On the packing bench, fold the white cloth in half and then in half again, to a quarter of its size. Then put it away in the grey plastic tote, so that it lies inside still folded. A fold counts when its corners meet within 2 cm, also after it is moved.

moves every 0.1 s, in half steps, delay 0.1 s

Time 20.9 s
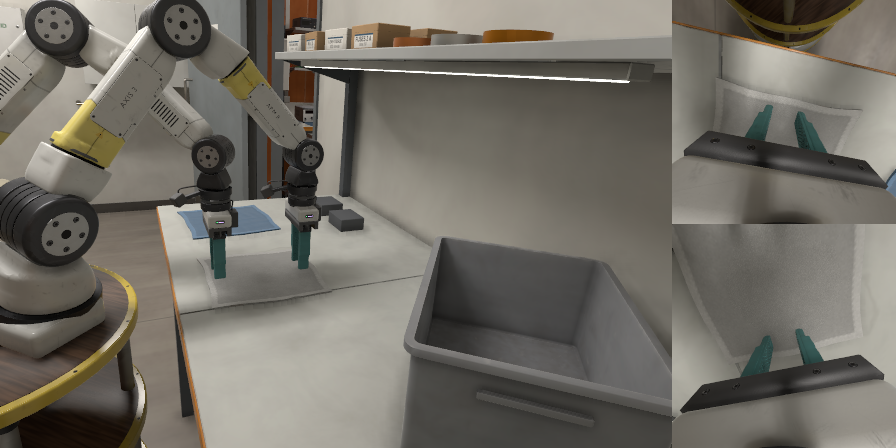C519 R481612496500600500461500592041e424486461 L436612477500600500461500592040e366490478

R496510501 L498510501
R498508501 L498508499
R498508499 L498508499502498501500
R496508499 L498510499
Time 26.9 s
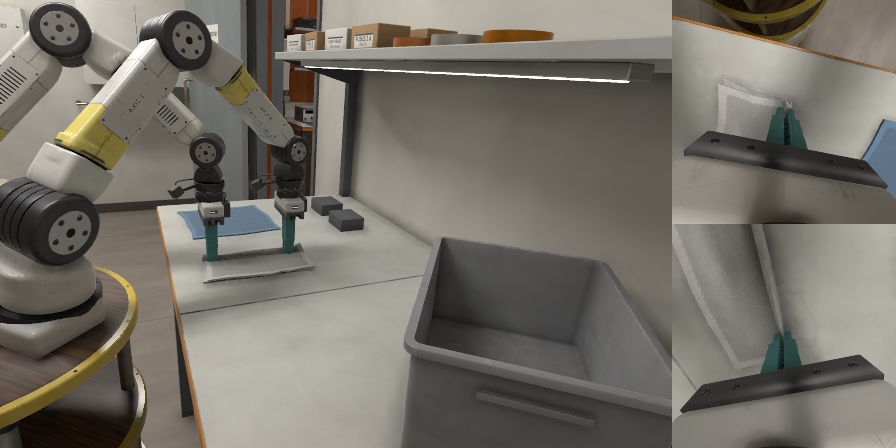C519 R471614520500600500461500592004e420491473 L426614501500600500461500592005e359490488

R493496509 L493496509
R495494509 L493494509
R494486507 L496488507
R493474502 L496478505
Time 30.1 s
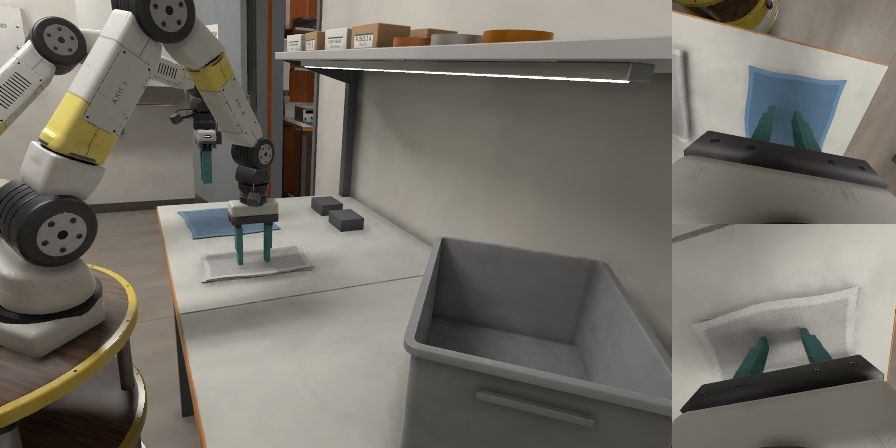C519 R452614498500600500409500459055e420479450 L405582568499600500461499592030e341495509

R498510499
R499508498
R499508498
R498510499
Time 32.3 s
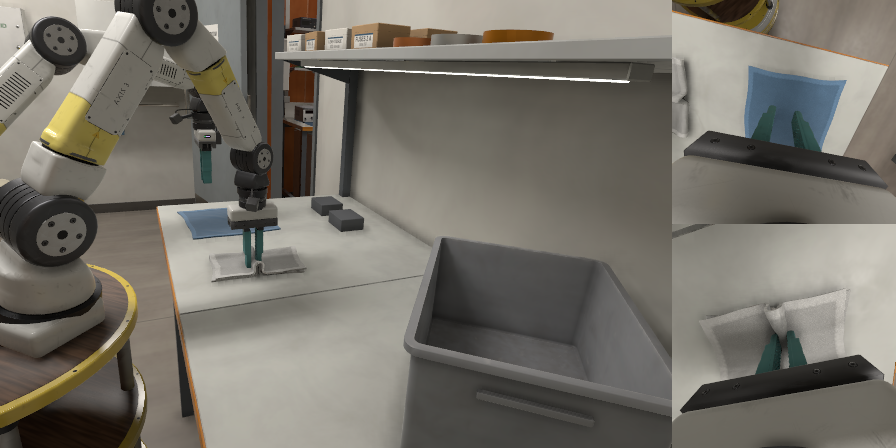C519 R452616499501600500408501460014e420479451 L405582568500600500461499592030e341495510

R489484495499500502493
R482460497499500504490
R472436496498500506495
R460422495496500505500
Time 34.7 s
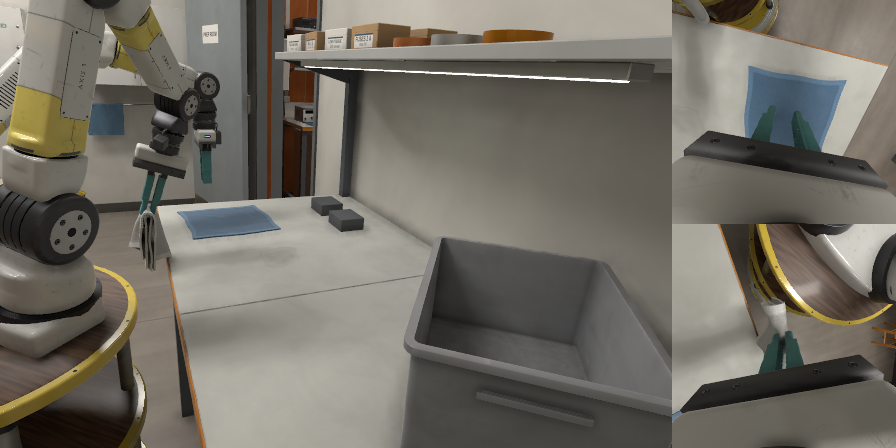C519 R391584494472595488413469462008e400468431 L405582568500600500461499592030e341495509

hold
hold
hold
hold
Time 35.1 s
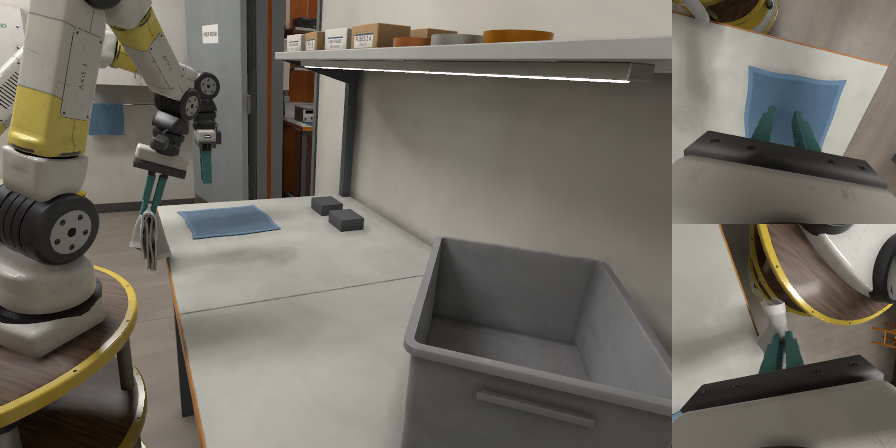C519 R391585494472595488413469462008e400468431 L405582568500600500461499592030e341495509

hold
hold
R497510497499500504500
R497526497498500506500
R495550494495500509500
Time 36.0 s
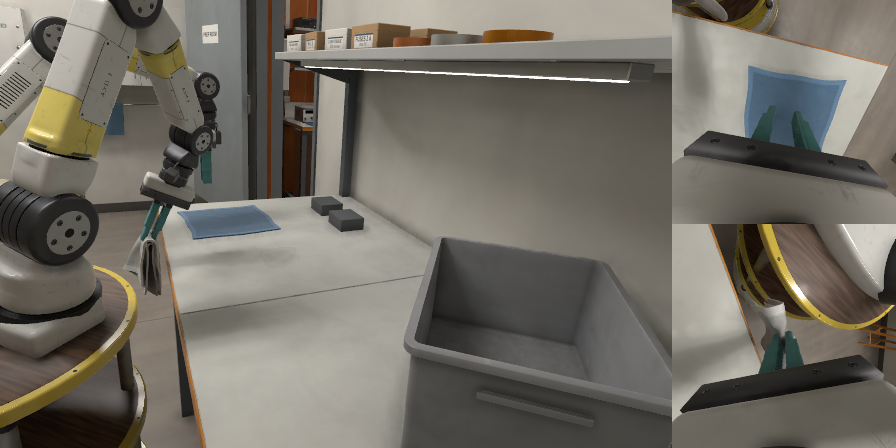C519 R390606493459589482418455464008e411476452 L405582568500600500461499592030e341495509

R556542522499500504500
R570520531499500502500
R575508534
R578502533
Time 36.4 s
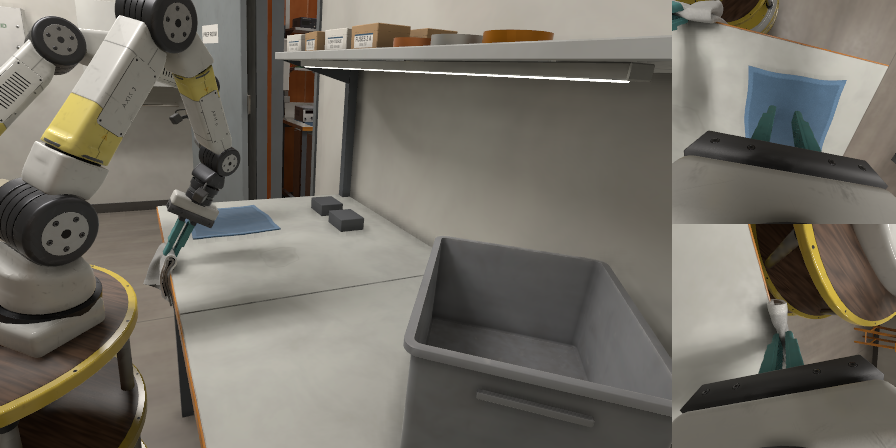C519 R405612500456588481420452465008e419483460 L405582568500600500461499592030e341495509

R578500533
R577500535
R577502535
R574502534
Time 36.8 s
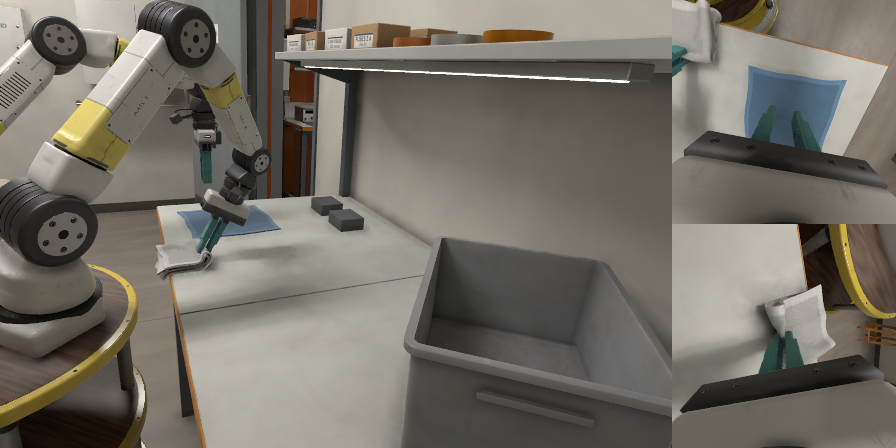C519 R423612508457588481419453464008e426489465 L405582568500600500461499592030e341495509

R566502530
R548500520
R530500511
R513500506
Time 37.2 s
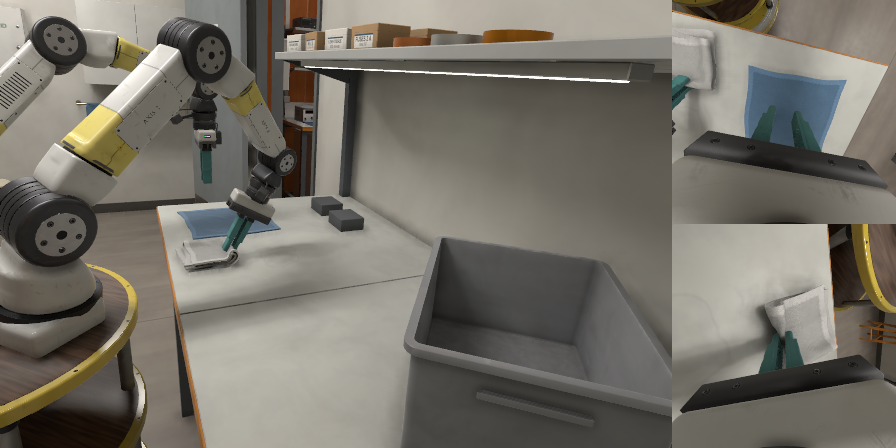C519 R434613512457588481419453464008e431494468 L405582568500600500461499592030e341495509

hold
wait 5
R496498499
hold
hold
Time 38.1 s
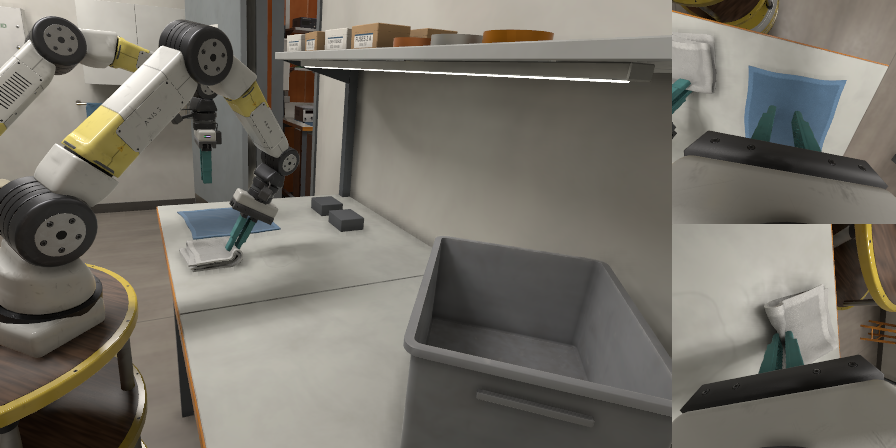C519 R435613513457588481419453464008e431494468 L405582568499600500461499592030e341495509

hold
R500496500500500500522
R502494501
R504494501
R508494502
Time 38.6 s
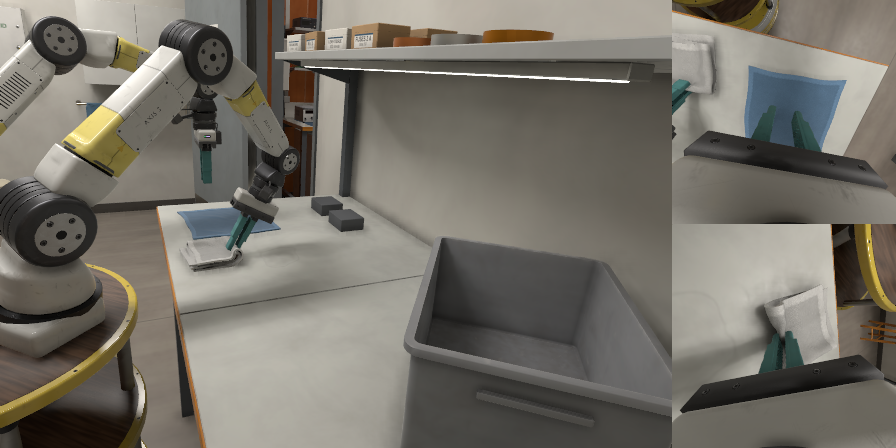C519 R435612513457588481419453464008e431494468 L405582568499600500461499592030e341495509

R508492502
R508490502
R506484502501500496500
R502476501504500493500
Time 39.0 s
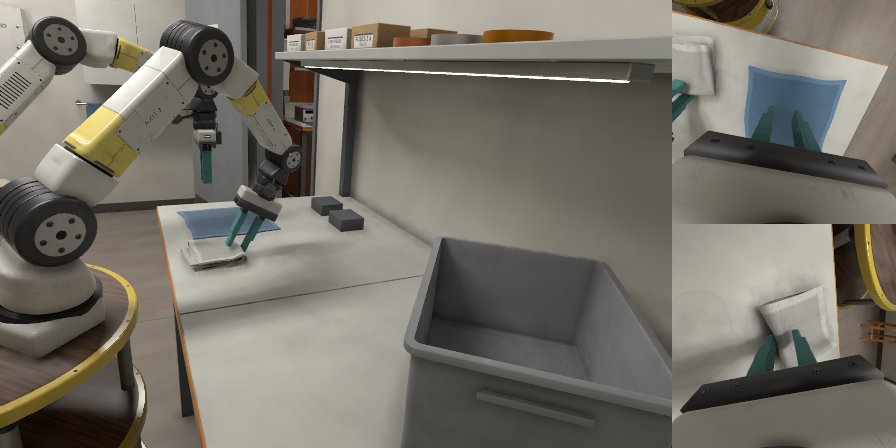C519 R438610514458589481419454464030e431494467 L405582568499600500461499592030e341495509

R499462496505500489500
R497454489507500483500
R489464480510500478500
R479480471512500474497
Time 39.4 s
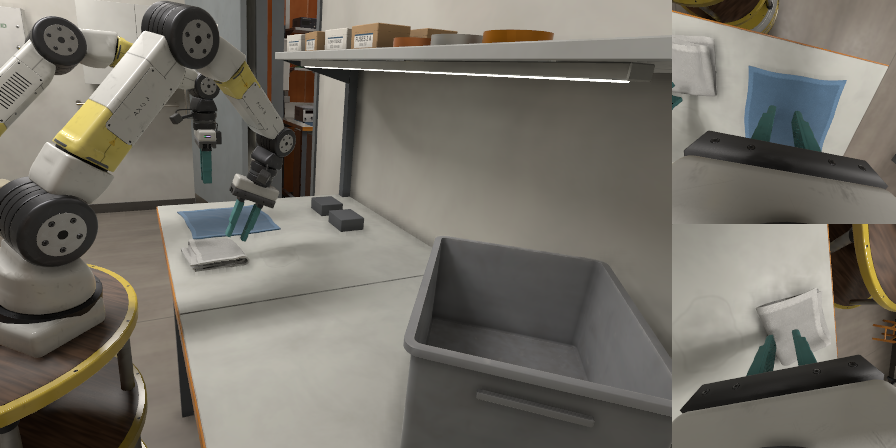C519 R437602512469594487414466462030e423484459 L405582568499600500461499592030e341495509

R474492461513500470500
R467496455513500470500
R467500457513500470500
R469506462512500472500
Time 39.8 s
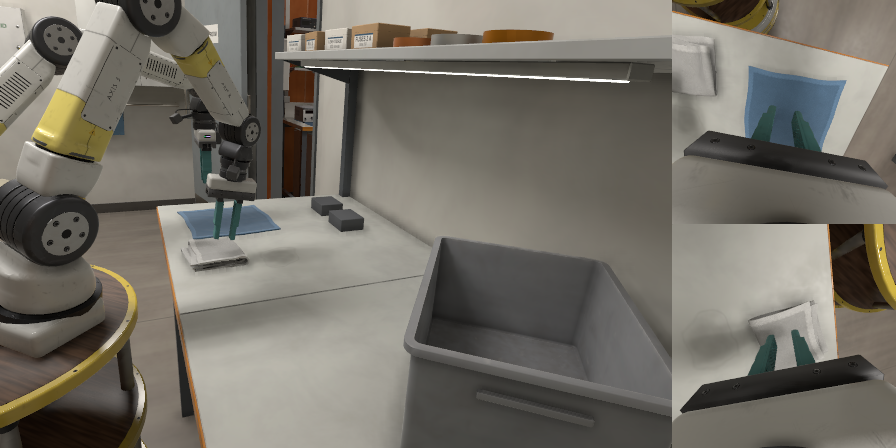C519 R431601503491599496409490460027e411474446 L405582568499600500461500592030e341495509

R468520466507500481500
R468530468503500490500
R475528478
R485520487
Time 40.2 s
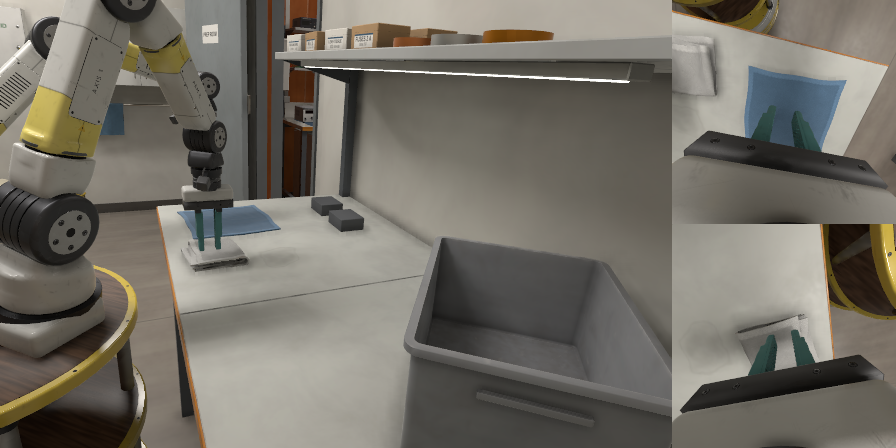C519 R424607497500600500408500460027e407471443 L405582568499600500461500592030e341495510

R491510493
hold
hold
hold
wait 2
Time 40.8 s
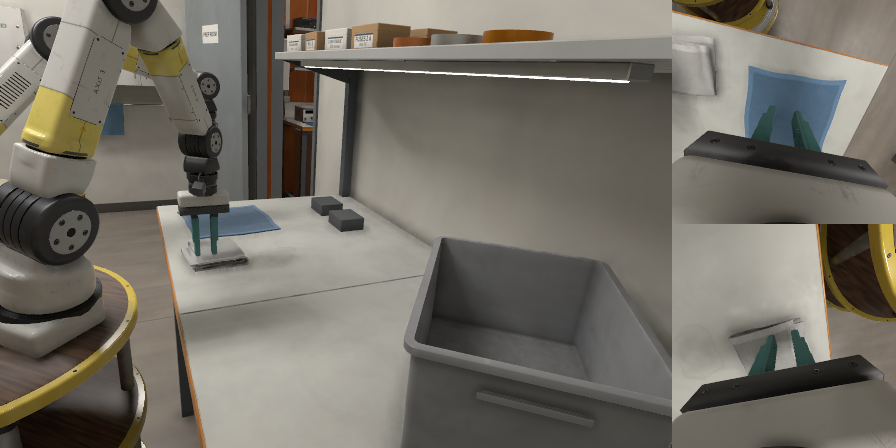C519 R423608496500600500408500460027e407472443 L405582568500600500461499592030e341495509

R501500498
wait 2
R498498499
hold
R498500499500500500497
R501504498
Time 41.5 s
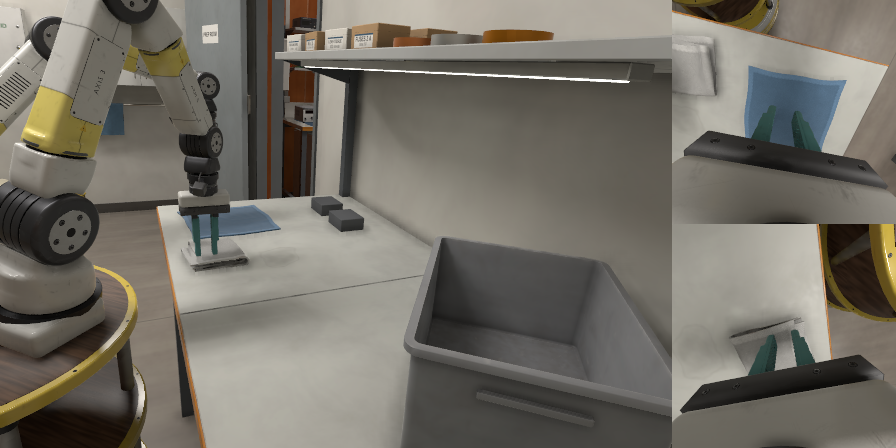C519 R424609497500600500408500460027e407472444 L405582568500600500461499592030e341495509

R501508498
R501510498
R500510500
R500508500
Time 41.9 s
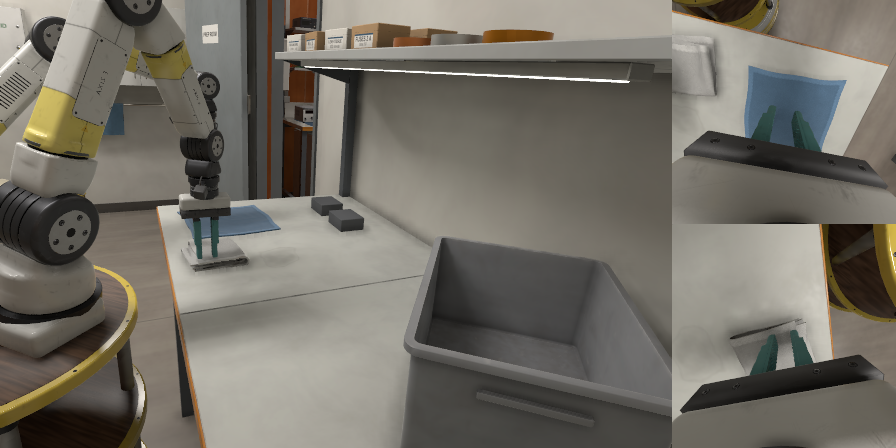C519 R424611497500600500408500460024e408473446 L405582568500600500461499592030e341495509

R500508500
R499510498
R499510498
R499510498
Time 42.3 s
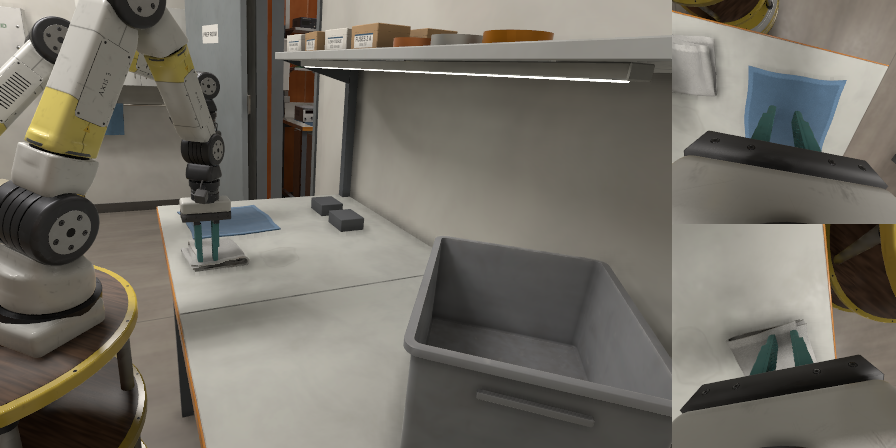C519 R424613497500600500408500460024e409473447 L405582568500600500461499592030e341495509

R498510499
R498510499
R499496498
hold
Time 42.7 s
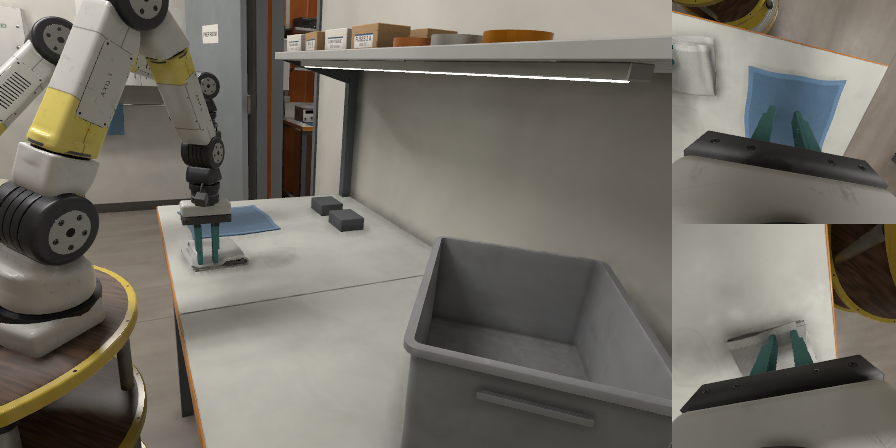C519 R424614497500600500408500460024e409474448 L405582568500600500461499592030e341495509

hold
hold
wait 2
R499502498502498501490
R499504496502498501490
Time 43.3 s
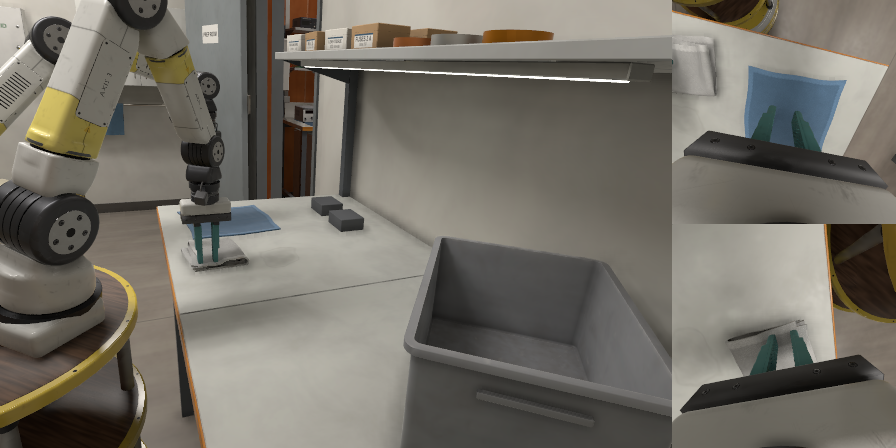C519 R424614497500600500408500460024e409474448 L405582568500600500461499592030e341495509

R497502497500500500490
R496502499
R498502499500500500493
R499502498500500500493
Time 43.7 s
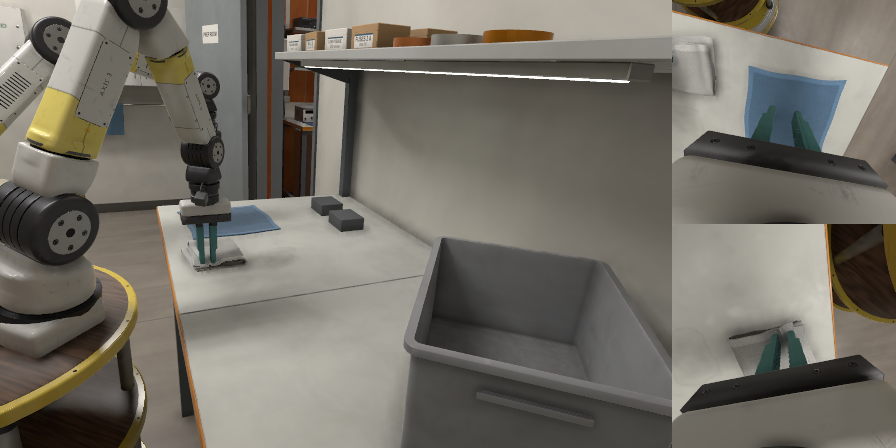C519 R424614497500600500409500460007e409474448 L405582568500600500461499592030e341495509

hold
R496500499
R496492499
R496484499
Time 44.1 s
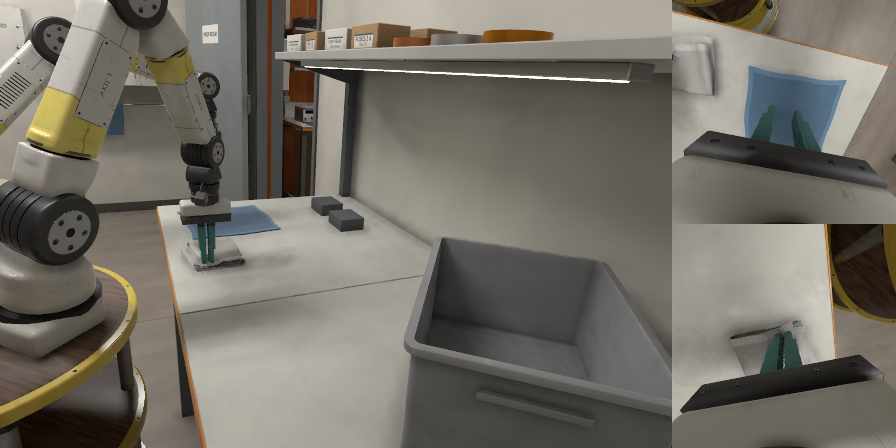C519 R424613497500600500408500460006e409473447 L405582568500600500461499592030e341495509

R492476498500498500495
R490472497
R484482497
R479498500
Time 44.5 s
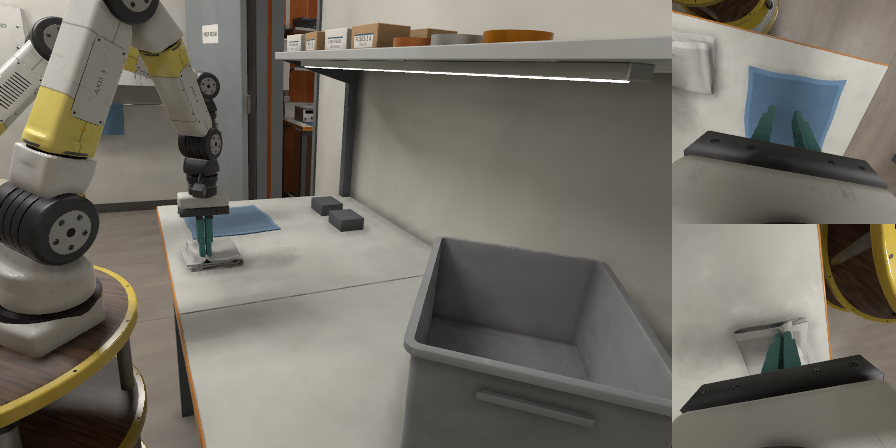C519 R422609496500600500409500459004e407472443 L405582568499600500461499592030e341495509

R482508499
R488512499
R494508498
hold
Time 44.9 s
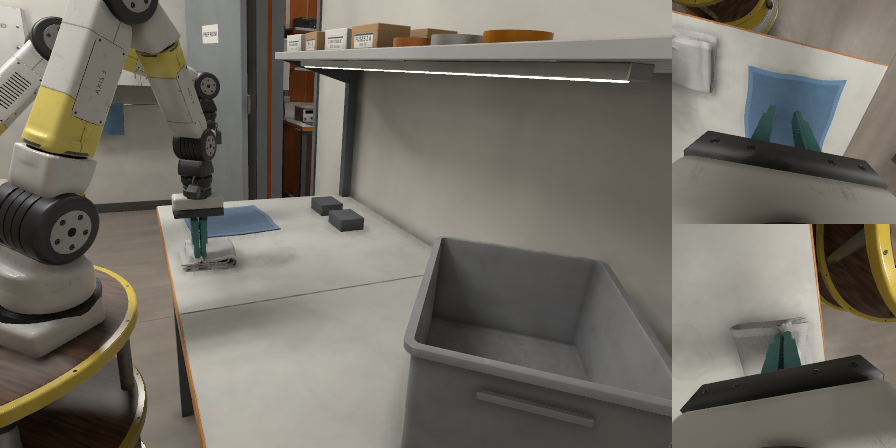C519 R420611497500600500409500459004e407472445 L405582568500600500461499592030e341495509

hold
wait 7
R499498498501500498521
hold
R496500499
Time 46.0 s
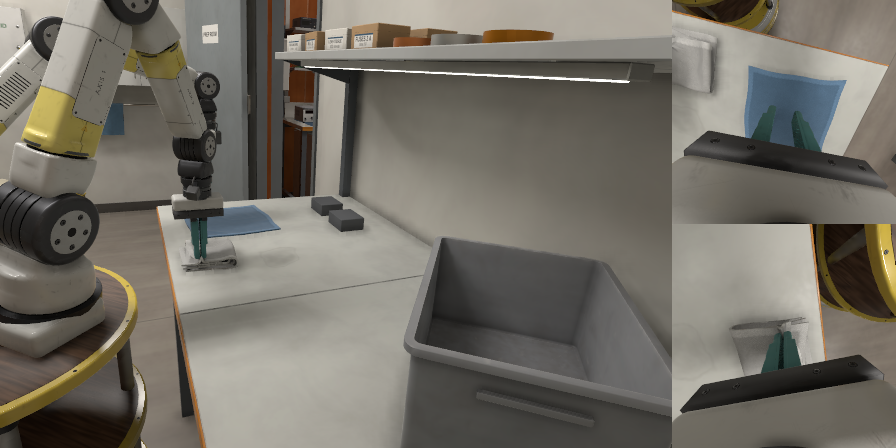C519 R420611496500600500409500459005e406472445 L405582568500600500461499592030e341495509

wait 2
R499498498
hold
R495498496
R493498496
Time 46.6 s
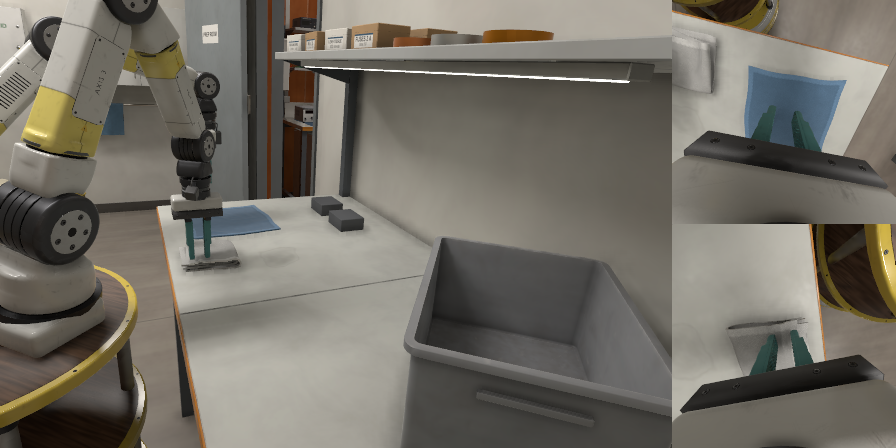C519 R420611496500600500409500459025e406472445 L405582568500600500461499592030e341495509

R493496496
R493492496
R495484496
R496472499
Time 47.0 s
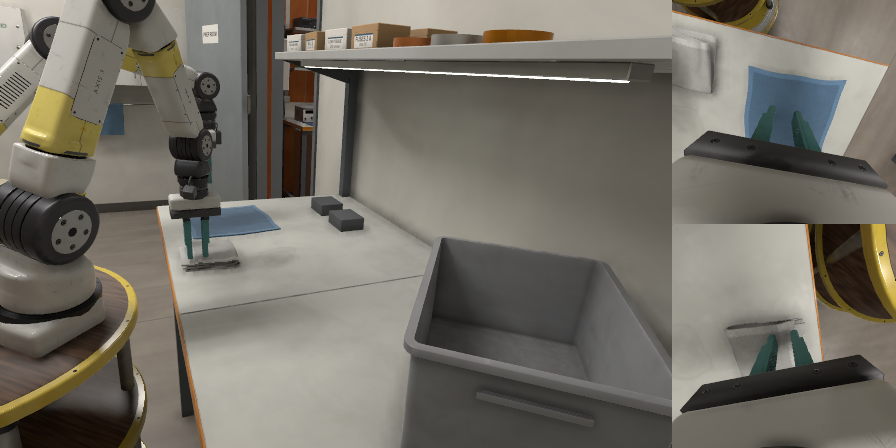C519 R418610496500600500409500459025e405471443 L405582568500600500461499592030e341495509

R498454499
R497452510500504500519
R499466533500508500500
R499494546500510500526
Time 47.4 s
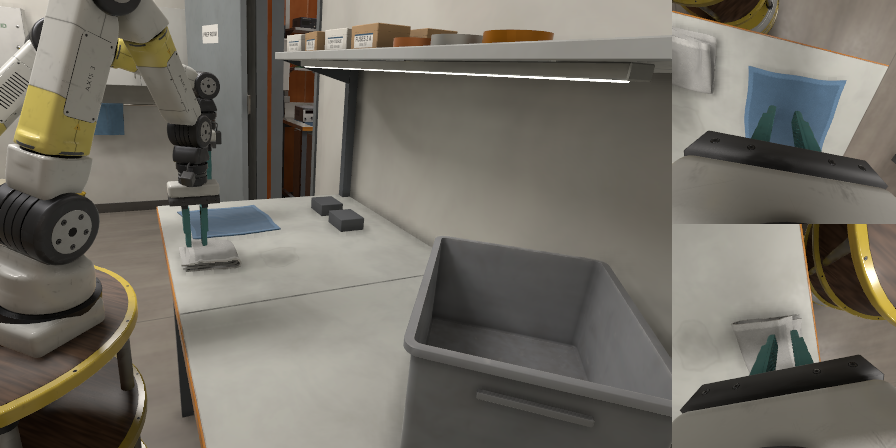C519 R418601498500600501408501461025e403470438 L405582567500600500461499592030e341495509

R498528535500508500500
R498544520500504500500
R500534508500502500500
R498518499
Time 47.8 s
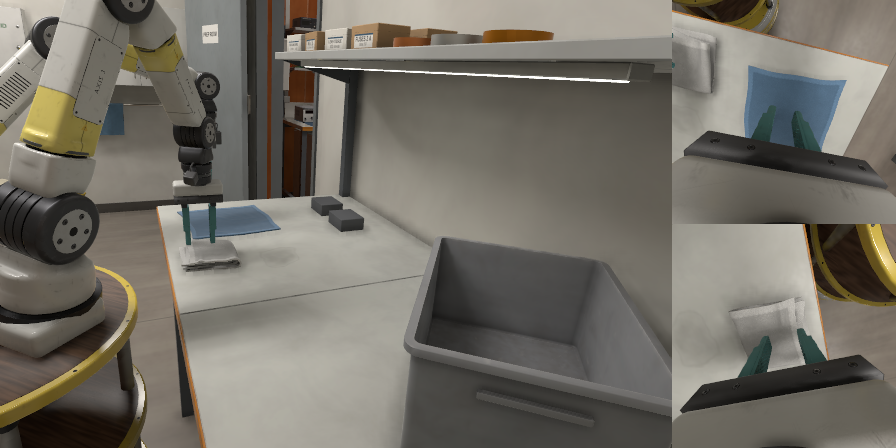C519 R418607505500600500406500465051e406473448 L405582568500600500461499592030e341495509

R497508497
hold
hold
R499498498500500500483
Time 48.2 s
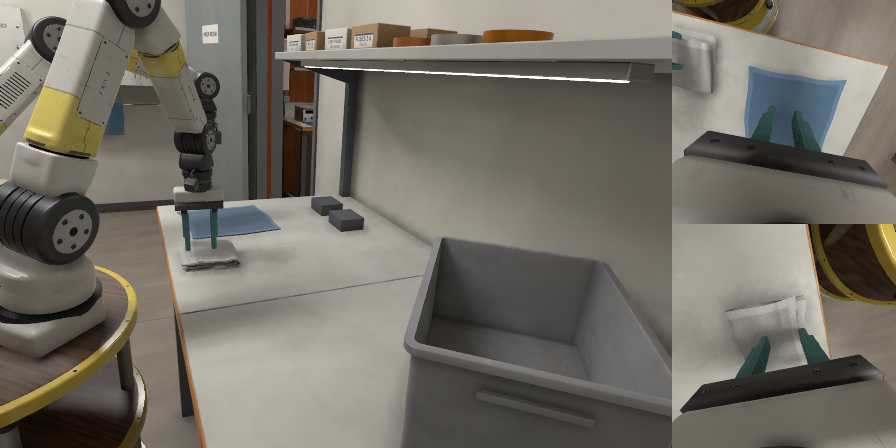C519 R418609505500600500406500466051e406473449 L405582568500600500461499592030e341495509

R499502498
R494506498
R492508498
R492508498
R494508498
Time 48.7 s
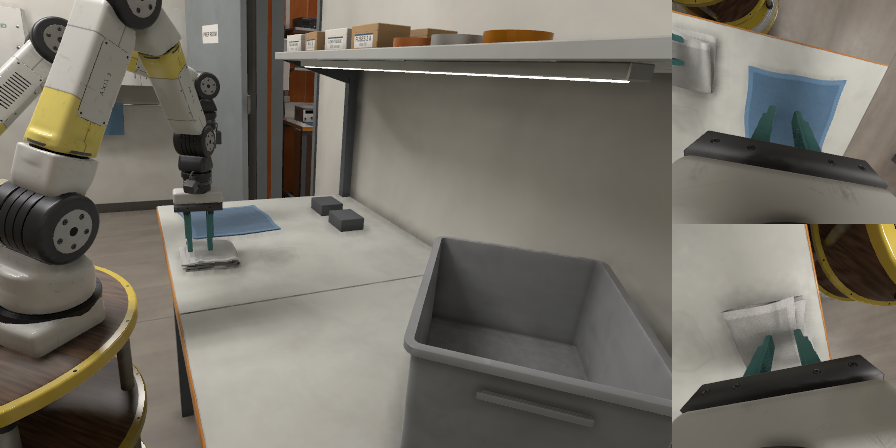C519 R417610505500600500406500466034e406473450 L405582568500600500461499592030e341495509

R496510499
R497510497
R499510498
R498510499
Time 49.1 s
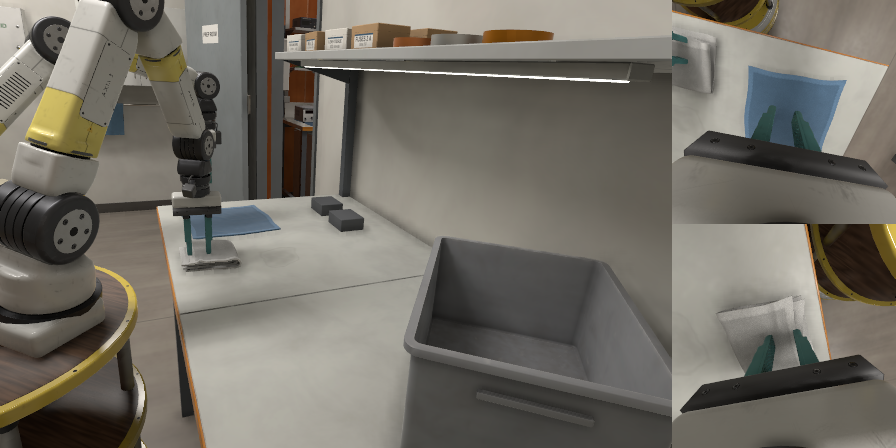C519 R417612504500600500406500466034e406474452 L405582568500600500461499592030e341495509

R498510499
R499510498
R499512498
R498496499
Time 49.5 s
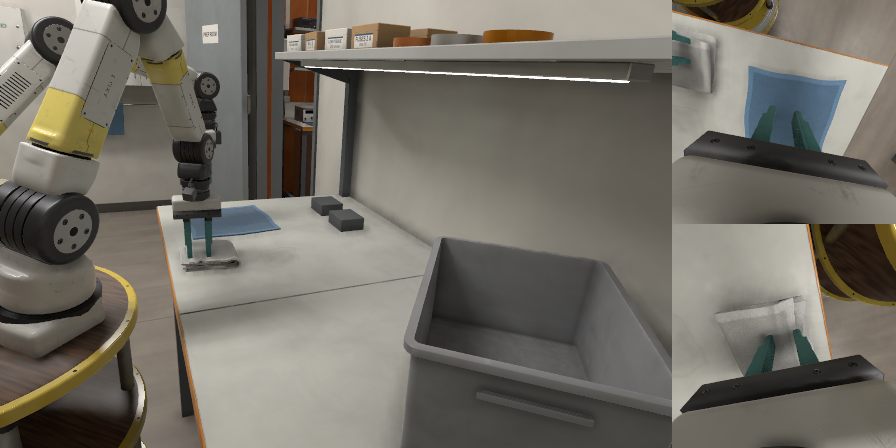C519 R417614505500600500406500466033e407475453 L405582568500600500461499592030e341495509

hold
hold
R499502498
hold
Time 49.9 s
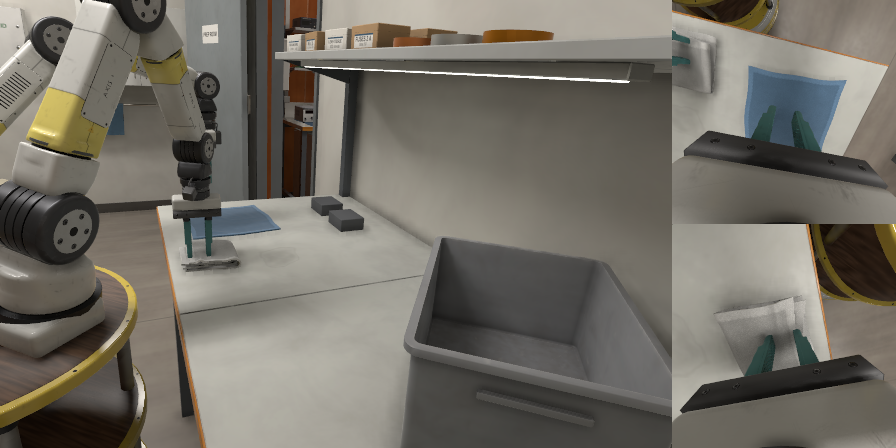C519 R417614505500600500406500466033e406475453 L405582568500600500461499592030e341495509

hold
R499502498502500501490
R499504496502498501490
R497504497500498500490
hold
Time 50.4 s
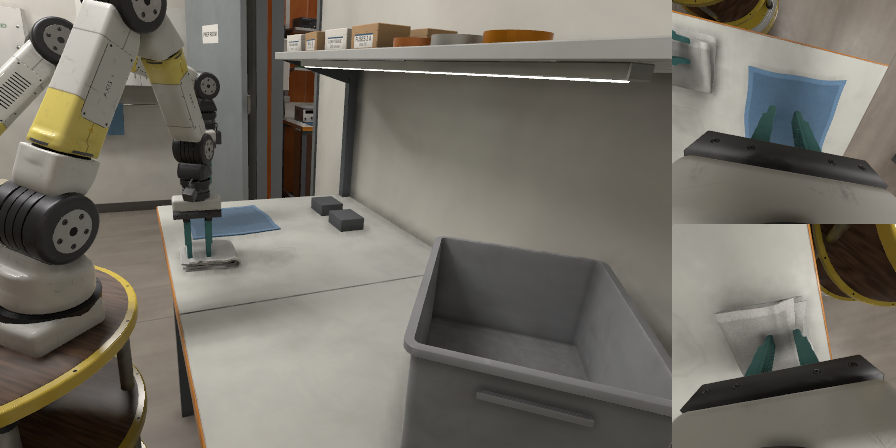C519 R417614504500600501406500465030e407475453 L405582568500600500461499592030e341495509

R499502498500500500490
R501502498500500500490
R498502499500500500490
R498502499500500500492
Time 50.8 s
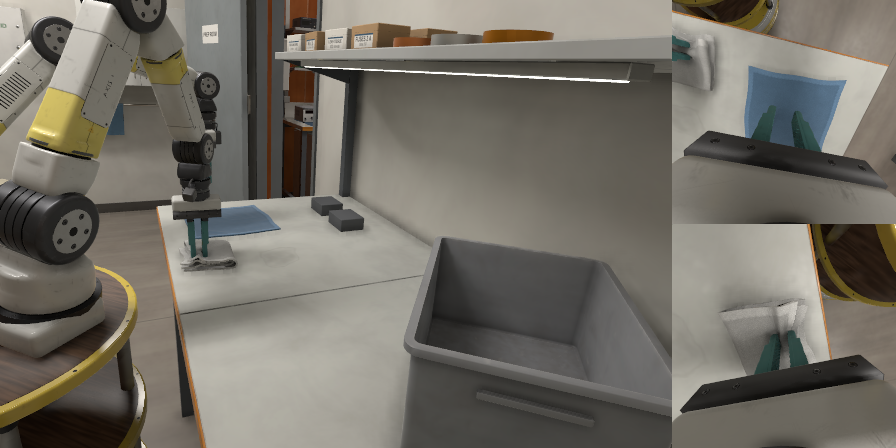C519 R417614504500600501406500465014e407475453 L405582568500600500461499592030e341495509

R500496500500500500493
R502486501500500500494
R504474501500500500494
R506464500500500500495
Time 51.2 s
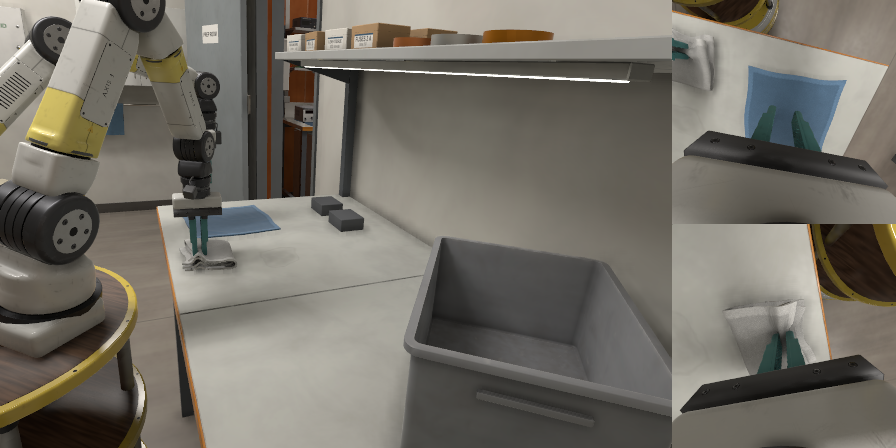C519 R417612505500600500406500465010e406474452 L405582568500600500461499592030e341495509

R506468500
R504478501
R500488500
hold
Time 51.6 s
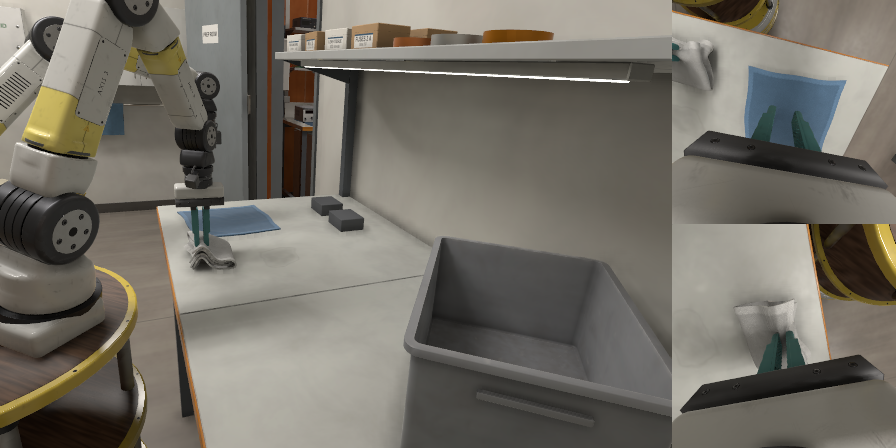C519 R419606505500600500406500465010e406472447 L405582568500600500461499592030e341495509

hold
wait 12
R496506499
R494516498
R495524496
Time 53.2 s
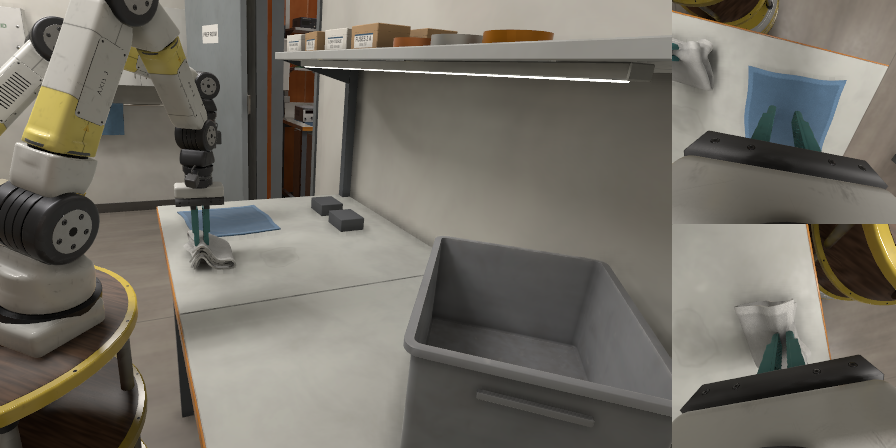C519 R418607505500600500406500465010e406473448 L405582568500600500461499592030e341495509

R493526496
R492522498
R493518496500500500526
R497510497
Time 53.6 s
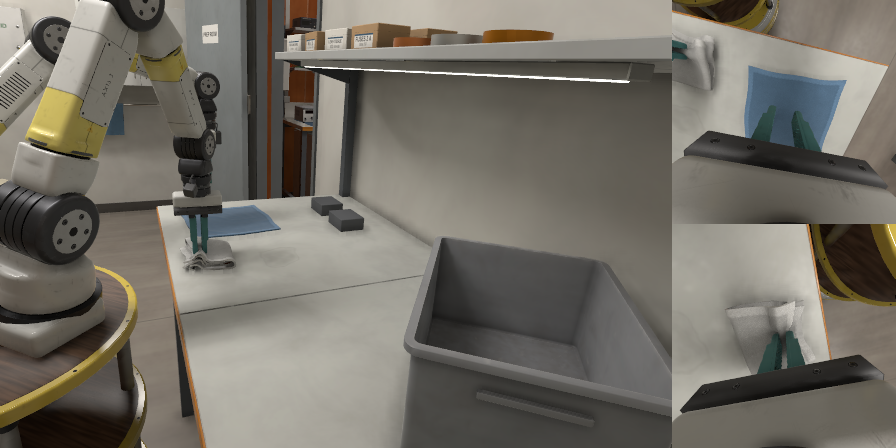C519 R417613505500600500406500465010e407474452 L405582568500600500461499592030e341495509

hold
hold
hold
hold
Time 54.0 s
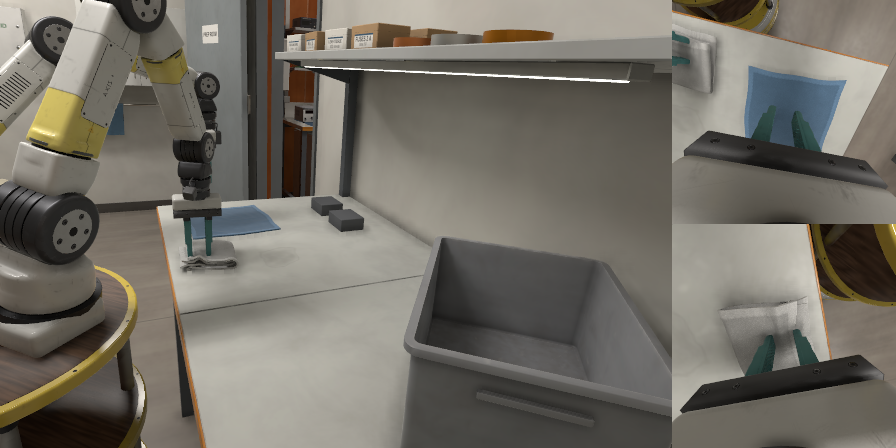C519 R417613505500600500406500465036e407474452 L405582568500600500461499592030e341495509

R498498499
R498494499
R499488498500500500490
R499482498500500500490
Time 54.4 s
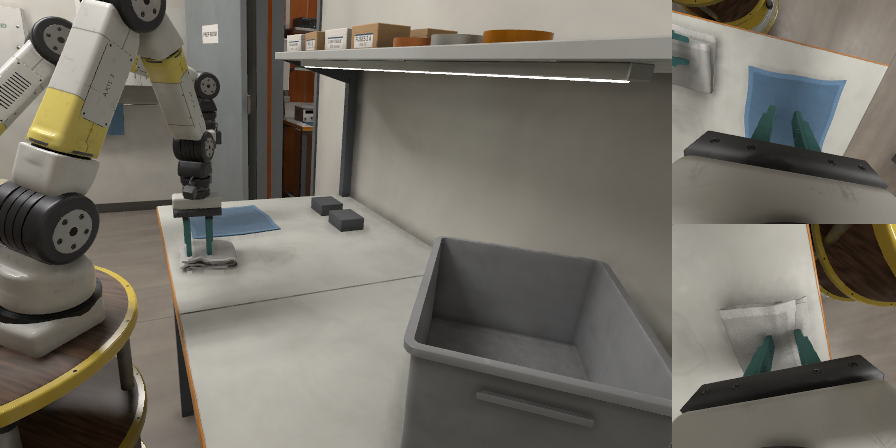C519 R417613505500600500406500465036e407474452 L405582568500600500461499592030e341495509

R499482498501500498490
R498486499500500500496
R498492499
hold
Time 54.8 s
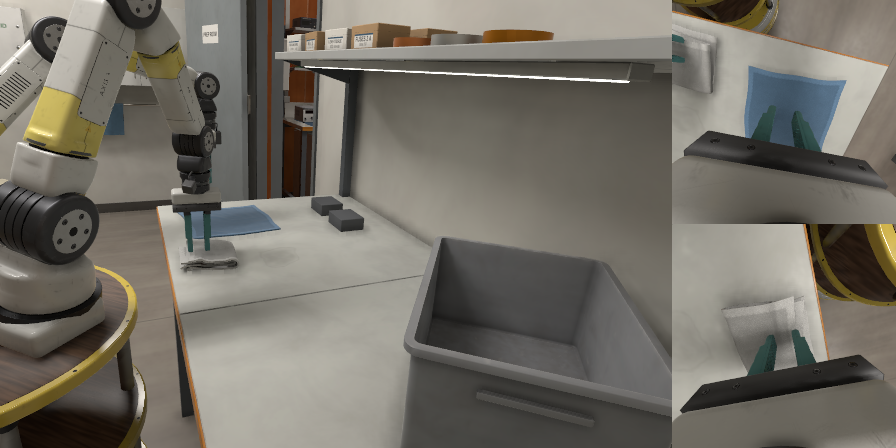C519 R417609505500600500406500465029e406473449 L405582568500600500461499592030e341495509

hold
hold
R499498498
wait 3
R498506499501502498500
R496514499
R497516497
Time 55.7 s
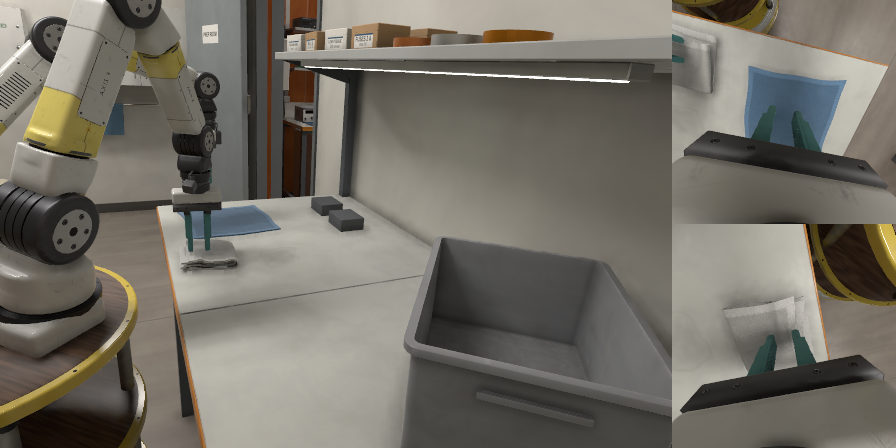C519 R417610505500600500406500466029e406474450 L405582568500600500461499592030e341495509

R499516498
R498512499
R498506499
R499504498
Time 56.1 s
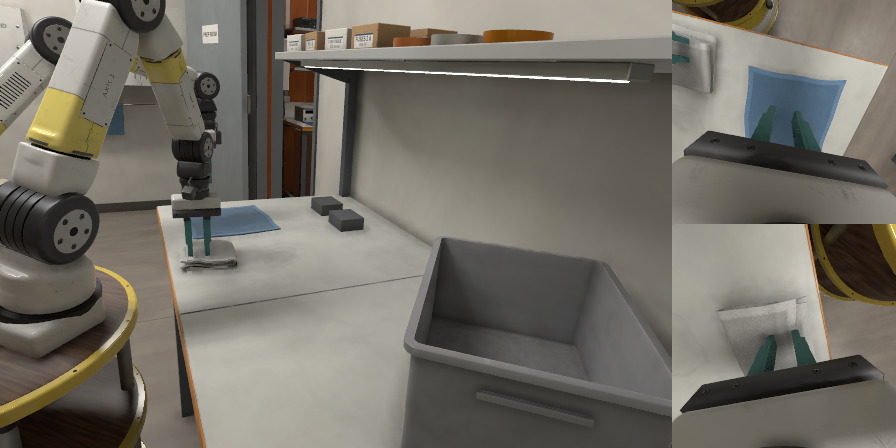C519 R417613505500600500406500466029e406474452 L405582568500600500461499592030e341495509

R499504498500500500490
R499502498500500500490
R499502498500500500490
hold
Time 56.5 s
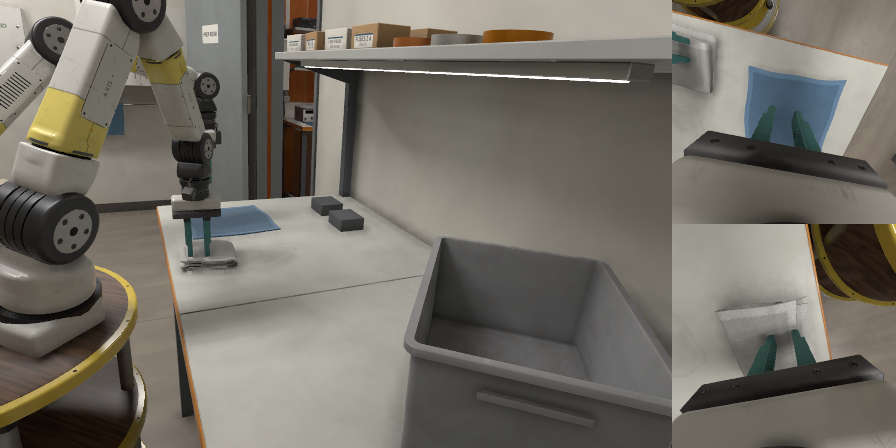C519 R417614505500600500406500466021e406474453 L405582568500600500461499592030e341495509

R498502499500500500490
R498502499500500500490
R499502498500500500490
hold
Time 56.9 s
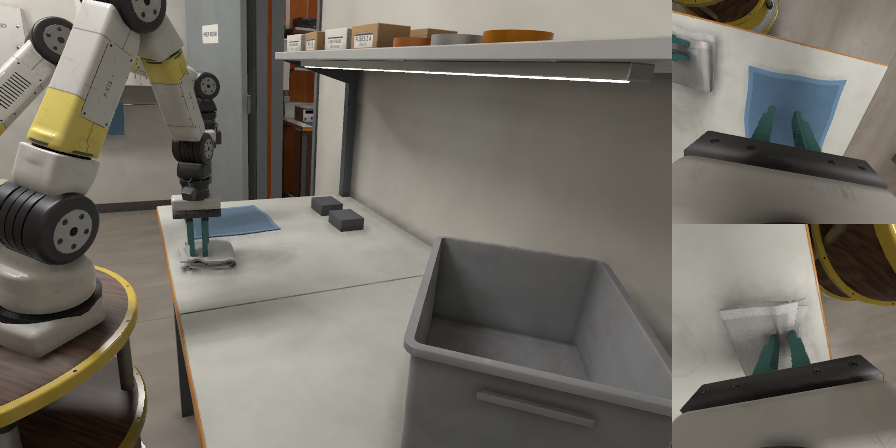C519 R417614505500600500406500466012e406475453 L405582568500600500461499592030e341495509

R498502499500500500494
R500496500500500500494
R502486501500500500495
R506474502500500500495
